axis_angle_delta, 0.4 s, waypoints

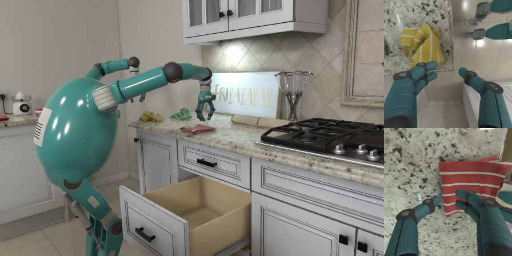R 550 -323 976, -3 -1 -100, -100 -1 3, 28, tips 0 -23 145, 12 22 146, -12 22 146. L 397 183 1058, 0 -1 -100, -100 8 0, 41, tips 0 30 145, 12 -28 147, -12 -29 146. Base. Camera -504 -1620 1242, 58 79 -19, 80 -60 -3

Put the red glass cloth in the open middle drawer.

right position: 0.2 -0.1 -0.2; rotation: -0.05 0.27 -0.96 0.5; gripper: 3.2; thumb: 0.0 -0.3 0.0; index: 0.0 0.2 0.1; middle: 0.0 0.2 0.0
left position: 0.0 0.0 0.0; rotation: 0.02 0.69 -0.73 0.2; gripper: 4.1; thumb: 0.0 0.0 0.0; index: 0.0 0.0 0.0; middle: 0.0 0.0 0.0
base: 0.0 0.0 0.0
